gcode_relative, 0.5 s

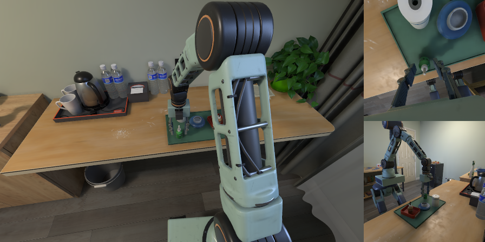R 504 113 55, -1 0 -100, 0 -100 0, 56. Camera 1 130 649, 69 -4 -72, -6 -100 0

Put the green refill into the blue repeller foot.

G91 G1 X-0.1 Y0.1 Z-5.7 A0.0 B0.0 C0.0 S31.5
